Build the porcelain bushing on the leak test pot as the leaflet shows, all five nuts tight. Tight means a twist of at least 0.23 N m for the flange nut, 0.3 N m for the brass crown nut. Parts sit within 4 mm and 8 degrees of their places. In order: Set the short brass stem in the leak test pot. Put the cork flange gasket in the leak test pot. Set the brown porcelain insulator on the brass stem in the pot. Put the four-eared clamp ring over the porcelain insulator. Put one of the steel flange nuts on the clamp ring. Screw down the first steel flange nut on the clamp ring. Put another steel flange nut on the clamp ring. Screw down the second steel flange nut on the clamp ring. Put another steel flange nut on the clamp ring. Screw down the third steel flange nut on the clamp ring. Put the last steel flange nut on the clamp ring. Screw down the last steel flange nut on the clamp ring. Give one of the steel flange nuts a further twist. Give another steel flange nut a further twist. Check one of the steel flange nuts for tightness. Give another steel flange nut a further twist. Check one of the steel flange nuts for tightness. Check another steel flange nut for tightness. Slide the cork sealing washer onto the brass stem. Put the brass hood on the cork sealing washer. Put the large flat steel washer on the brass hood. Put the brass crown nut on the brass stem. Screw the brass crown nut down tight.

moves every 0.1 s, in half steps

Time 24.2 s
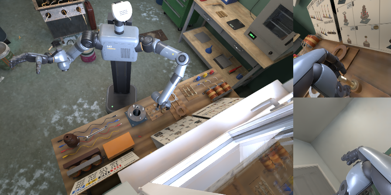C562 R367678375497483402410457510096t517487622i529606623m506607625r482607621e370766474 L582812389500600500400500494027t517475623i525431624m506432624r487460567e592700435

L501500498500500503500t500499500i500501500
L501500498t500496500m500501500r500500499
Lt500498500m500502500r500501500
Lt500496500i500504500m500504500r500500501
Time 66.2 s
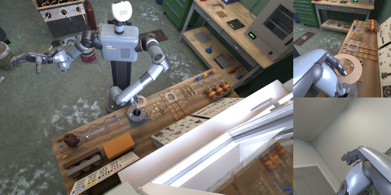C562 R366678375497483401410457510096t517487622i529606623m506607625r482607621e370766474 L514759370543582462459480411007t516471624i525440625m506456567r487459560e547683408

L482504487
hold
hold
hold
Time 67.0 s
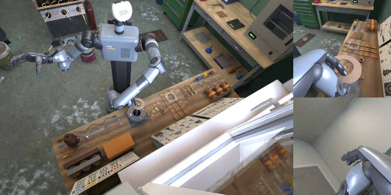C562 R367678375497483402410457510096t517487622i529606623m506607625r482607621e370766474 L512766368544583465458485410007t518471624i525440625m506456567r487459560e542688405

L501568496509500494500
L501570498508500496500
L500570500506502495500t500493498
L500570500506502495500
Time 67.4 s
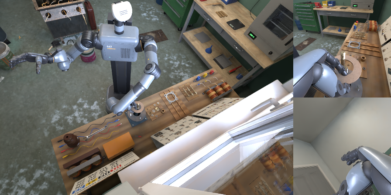C562 R367678375497483402410457510096t517487622i529606623m506607625r482607621e370766474 L512781367548583470458492410007t518471624i525440625m506456567r487459560e536699402

L497568500505500496500
L500562500504500498500
L503556502
L502552504
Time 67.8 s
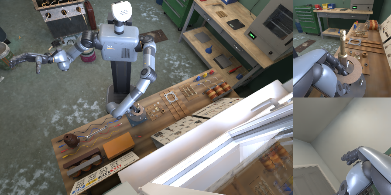C562 R366678375497483401410457510096t517487622i529606623m506607625r482607621e370766474 L512795367550582473458496409006t517471623i525440625m506456567r487459560e531709401

L502544504
L502536504
L502520501
hold
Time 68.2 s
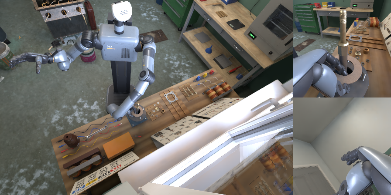C562 R367678375497483402410457510096t517487622i529606623m506607625r482607621e370766474 L513802368550582473458496410007t516471623i525440625m506456567r487459560e530715401

Lt502494499i500505499
Lm500500501
Lr500500501
hold
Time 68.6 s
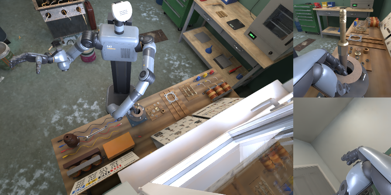C562 R367678375497483402410457510096t517487622i529606623m506607625r482607621e370766474 L513802368550582473457496410007t517471623i525439626m506456567r487459560e530714401

L501506503501500498500m500500501
L501516506
L501524506498500499500
L502526504492500504500
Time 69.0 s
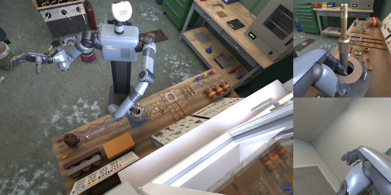C562 R366678375497483402410457510096t517487622i529606623m506607625r482607621e370766474 L513805368551582473458496410007t517471624i525440626m506456568r487459561e529717402

L503522502490500508500
L503516502493500507500
L503512502495500504500
Lt501493499i500505498
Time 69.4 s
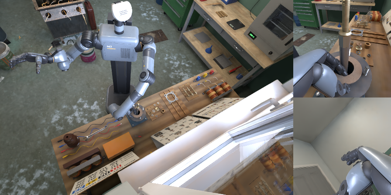C562 R366678375497483402410457510096t517487622i529606623m506607625r482607621e370766474 L512809368547582468458490410007t517471624i525440625m506456568r487459561e531717402

L503504499499500502500i500506498
Lm500500499r500500499
hold
Lt500496499i500503499
Lt500500499i500499500m500500501r500500501
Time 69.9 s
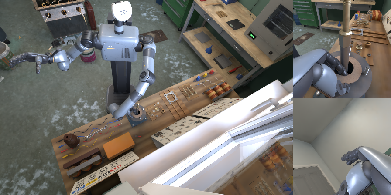C562 R366678375497483402410457510096t517487622i529606623m506607625r482607621e370766474 L512809368547582468458489410007t518471624i525440625m506456567r487459560e531717402

Lt500501500m500500501r500500501
L503502499t500502500i500498500
L503502499t500502500i500497500
Lt500503500i501496500
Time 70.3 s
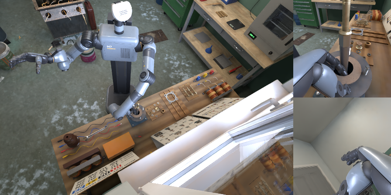C562 R366678375497483402410457510096t517487622i529606623m506607625r482607621e370766474 L512809368547582468458489410010t518474624i525440625m506456568r487459561e531717402

Lt499505500i501490500m500500503r500501502
Li501489500m500500504r500501504
Lt499504500i501488501m500500505r500501505
L505498503501500498500i501488501
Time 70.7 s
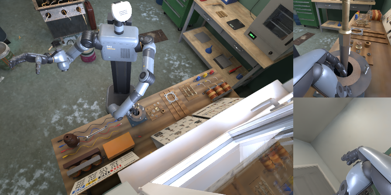C562 R366678375497483401410457510096t517487622i529606623m506607625r482607621e370766474 L512809368547582468458489410015t517478624i525437624m506456573r487460565e530717402

L505490503505500496500t499502500i501487502m500500503r500500502
L504478501506500495500t499499500
L502468497508500491500t500497500i501487502r500500501
L502468497510500492500t500496500
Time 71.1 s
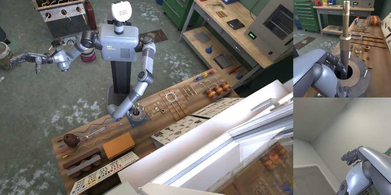C562 R366678375497483402410457510096t517487622i529606623m506607625r482607621e370766474 L511804367551582473458496409017t517478624i526431625m506456575r487460566e528717402

L506482499508500496500
L507494500
hold
Li500494501
L506496499
